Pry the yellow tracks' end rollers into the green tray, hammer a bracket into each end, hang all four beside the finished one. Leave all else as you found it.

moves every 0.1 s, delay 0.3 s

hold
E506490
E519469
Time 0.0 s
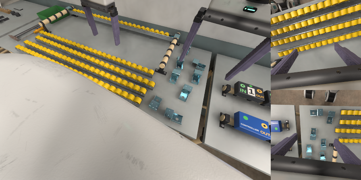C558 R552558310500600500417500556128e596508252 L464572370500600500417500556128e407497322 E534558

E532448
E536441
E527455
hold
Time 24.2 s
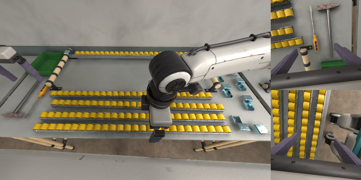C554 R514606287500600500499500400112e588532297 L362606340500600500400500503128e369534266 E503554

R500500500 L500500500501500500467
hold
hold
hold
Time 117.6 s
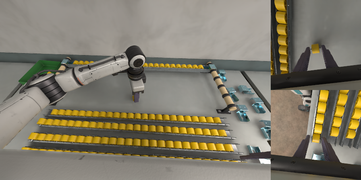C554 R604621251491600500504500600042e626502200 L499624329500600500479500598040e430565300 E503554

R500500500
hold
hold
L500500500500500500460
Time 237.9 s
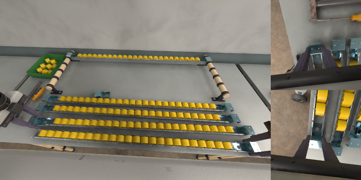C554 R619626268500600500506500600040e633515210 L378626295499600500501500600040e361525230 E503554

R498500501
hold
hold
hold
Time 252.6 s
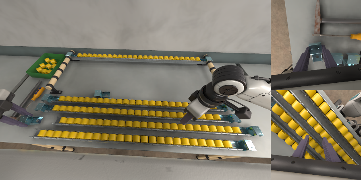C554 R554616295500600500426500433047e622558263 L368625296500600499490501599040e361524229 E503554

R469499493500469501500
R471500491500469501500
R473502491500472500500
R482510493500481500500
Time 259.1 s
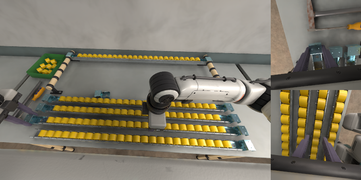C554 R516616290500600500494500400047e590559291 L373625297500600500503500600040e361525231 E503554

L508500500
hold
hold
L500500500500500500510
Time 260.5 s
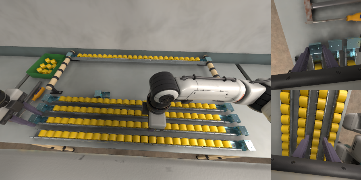C554 R516616290500600500494500400047e590559291 L378622297500600500505500600045e361525231 E503554

L551495527499531501500
L553497529499532500500
L553498529500532500500e511533547
L553499528500531500500e516527549
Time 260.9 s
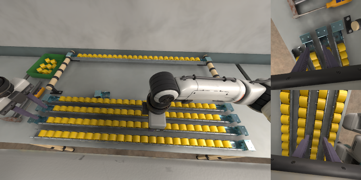C554 R516616290500600500494500400047e590559291 L393615306499600500537500593045e361532239 E503554

L552500528500531500500
L552501528500532500500
L552501528500532500500
L553503528500531500500
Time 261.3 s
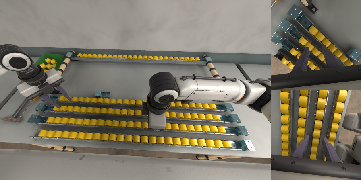C554 R516616290500600500494500400047e590559291 L416614318499600500576501566045e368545261 E503554

L552509528500530500500
L547513526500528500500
L529509515500518500500
L510503505
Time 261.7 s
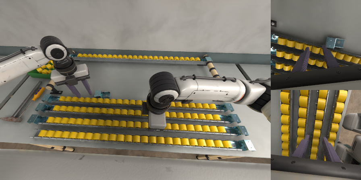C554 R516616290500600500494500400047e590559291 L438616330498600500597502524045e383553281 E503554

L500500501501500499500
L499500500
L499502499501500499503
L499507499
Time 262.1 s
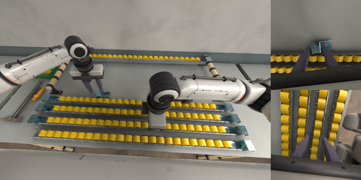C554 R516616290500600500494500400047e590559291 L446618335498600500600502508045e390555287 E503554

L499512499
L499514499
L500512500
L500507500
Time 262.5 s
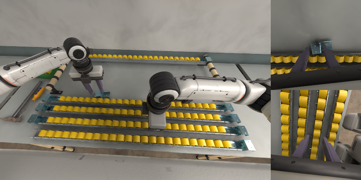C554 R516616290500600500494500400047e590559291 L446621334499600501600501508048e389556285 E503554

hold
hold
hold
R524495503500508500500
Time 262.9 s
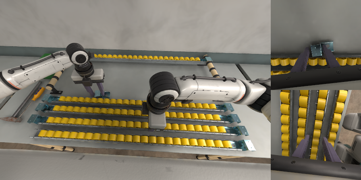C554 R516616290500600500494500400047e590559291 L446624334499600501600501508048e389557285 E503554

R548489506500516500500
R558487507500519500500
R557488507500519500500
R557488508500520500500
R557488508500520500500
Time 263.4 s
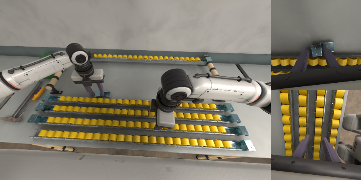C554 R529613292500600500479500402047e606556282 L446624334499600501600501508048e389557285 E503554

R557488507499520499500
R557487507499519499500
R557487508500519500500
R557488508500520500500
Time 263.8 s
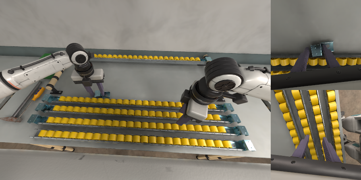C554 R554608295499600500451500413047e625548263 L446624334499600501600501508048e389557285 E503554

R557488507500520499500
R557488507500519499500
R557488508500519499500
R553489507500518500500
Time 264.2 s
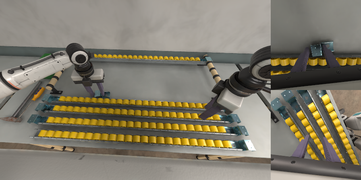C554 R579603298499600500428499431047e634539244 L446624334499600501600501508048e389557285 E503554

R533493504500511500500
R511498501500504499500
R500500500 L500501500
R499500500
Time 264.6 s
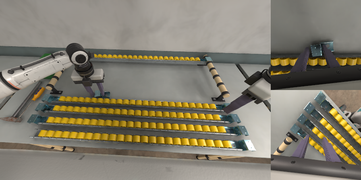C554 R602598301499600500412499453047e636534234 L446624334499600501600501508048e389557285 E503554

L500500500500499499460
L500500500500499499460
L500500500500500500460
L500500500500500500464
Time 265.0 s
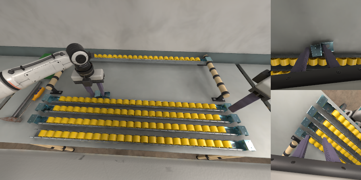C554 R603597301499600500411499454047e636534234 L446624334499600501600501508048e389557285 E503554

L500498500500500500500
L501486500
L505474501501501500500
L524476501501502500500
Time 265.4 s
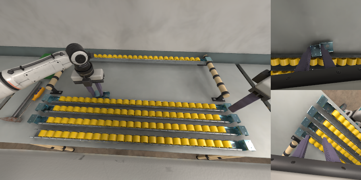C554 R603597301500600500411500454047e636534234 L446624334499600501600501509033e389557285 E503554

L545484502500503500500
L558492503499504500500
L561497504500504499500
L561499503501504499500e546500523
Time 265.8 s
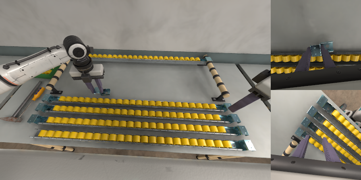C554 R603597301500600500411500454047e636534234 L453616334500600502600500506033e395556291 E503554

L560499502501504499500
L561498503500504499500
L558500503500503499500
L542509502501503499500
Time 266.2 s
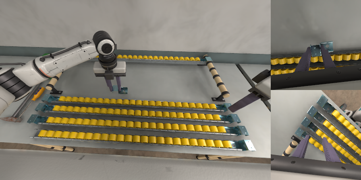C554 R603597301500600500411500454047e636534234 L479614336500600501600500500033e416556301 E503554

L523520501
L508524501
L502520501
L500512500
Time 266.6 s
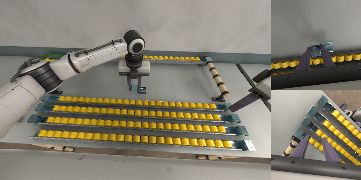C554 R603597301500600500411500454047e636534234 L500617337500600501600500496033e433557304 E503554

hold
hold
hold
L500500500500500500512
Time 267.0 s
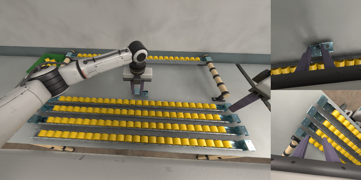C554 R603597301500600500411500454047e636534234 L501624337501600501600499496033e433560303 E503554

hold
hold
hold
L500491500
L499475500500498500500
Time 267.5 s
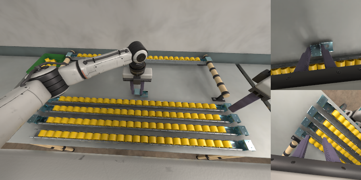C554 R603597301500600500411500454047e636534234 L501624337501600502600499495045e433560303 E503554

L499472501501492499500
L500485500500482499500
L501497500499474500500
L502501500499471500500
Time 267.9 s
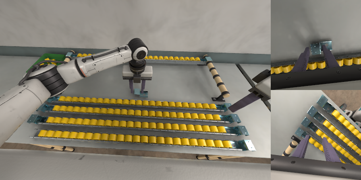C554 R603597301500600500411500454047e636534234 L501617337501600502600499498045e432557304 E503554

L501501500499471500500
L501502500500471500500
L501502500500470499500
L502502500500470499500
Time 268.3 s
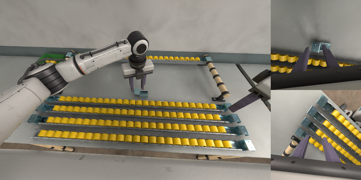C554 R603597301500600500411500454047e636534234 L501615337501600502593498536045e434558304 E503554

L501502500499470500500
L501501500499470500500
L501501500499471500500
L501502500499471500500
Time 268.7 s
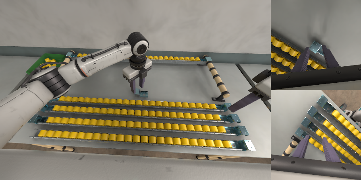C554 R603597301500600500411500454047e636534234 L502616337501600502569498573045e435561303 E503554

L501502500500470500500e503504498
L501502500500470500500
L501501500500477500500
L501501500500489500500
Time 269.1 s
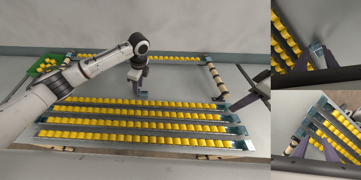C554 R603597301500600500411500454047e636534234 L502617337501600501530499595045e437564302 E503554

hold
hold
hold
L500500500500500500505
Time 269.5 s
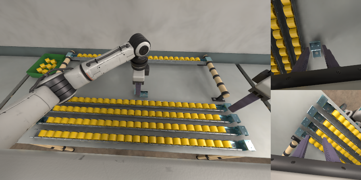C554 R603597301500600500411500454047e636534234 L503617337501600501504499600045e438565301 E503554

hold
hold
hold
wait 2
L500505500499501500500
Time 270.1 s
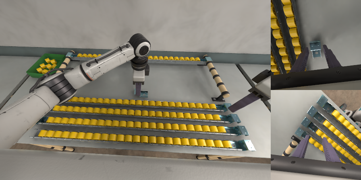C554 R603597301500600500411500454047e636534234 L503617337501600501504499600050e438565301 E503554

L500514500
L501521499499501501500
L501521499
L501515500
L500507500
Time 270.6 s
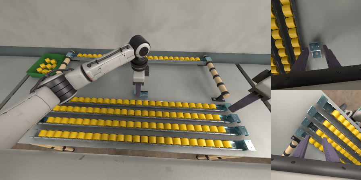C554 R603597301500600500411500454047e636534234 L503621337500600500505500600050e439567300 E503554

hold
hold
hold
L500500500500500499460
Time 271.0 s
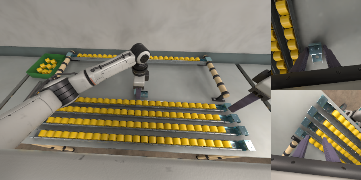C554 R603597301500600500411500454047e636534234 L503626337500600500505501600050e439568299 E503554

L500500500500500500460
L500500500500500500460
hold
L500500500500500500460
L500500500500500500490
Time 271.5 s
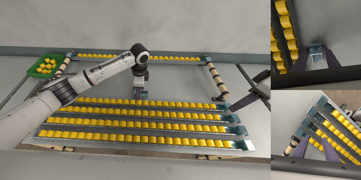C554 R603597301500600500411500454047e636534234 L503626337500600500505500600050e439568299 E503554

L499492500500500500490
L498479501500500500490
L485476504
L464483510
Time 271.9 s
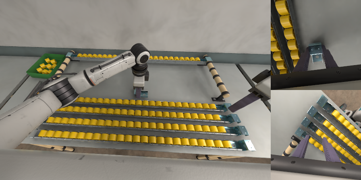C554 R603597301500600500411500454047e636534234 L503626337500600500505500600040e439568300 E503554

L448492513499499500500
L442495513499498500500
L441496510
L440496507500499501500e455494489
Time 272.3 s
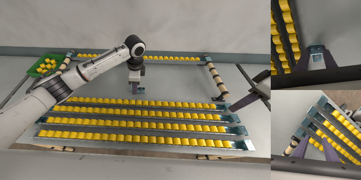C554 R603597301499600500411500454047e636534234 L493618340500600500505500600040e428565300 E503554

L440496504500498501500e455493486
L440495501
L440496497500498500500
L440496494
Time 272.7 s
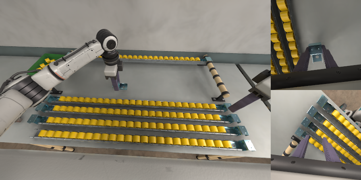C554 R603597301499600500411499454047e636534234 L467616344500600500503500600040e408563295 E503554

L441496490500499500500
L442496487500498501500
L443497483
L444497479499499500500
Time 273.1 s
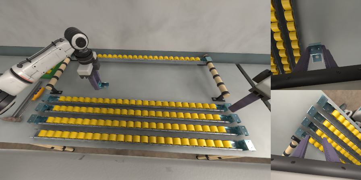C554 R603597301499600500411500454047e636534234 L441614342500600500500500600040e390560284 E503554

L445497476500498500500
L446497472500498500500
L449497468500498500500
L451497465
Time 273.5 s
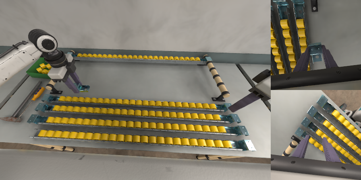C554 R603597301499600500411499454047e636534234 L416613334500600500498500600040e374555268 E503554

L453497462499498500500
L456496460
L459497457500498501500
L462498453500498501500
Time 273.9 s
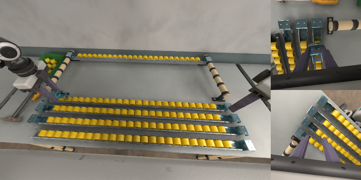C554 R603597301499600500411500454047e636534234 L394612319500600501495499600040e363541247 E503554

L466502450500498500500e505449457
L469507449e510456463
L475514456500498500500e510468475
L483521467e506484488
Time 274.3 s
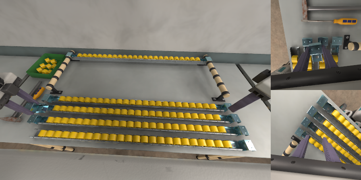C554 R603597301499600500411500454047e636534234 L376611300499600501492499600040e362517228 E503554

L491524481e501498498
L496526492e497508506
L499520498
L500509500
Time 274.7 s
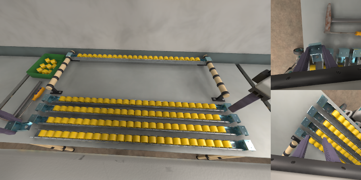C554 R603597301499600500411500454047e636534234 L367619283500600501490499600040e365509221 E503554

hold
hold
hold
L504500499500499500500
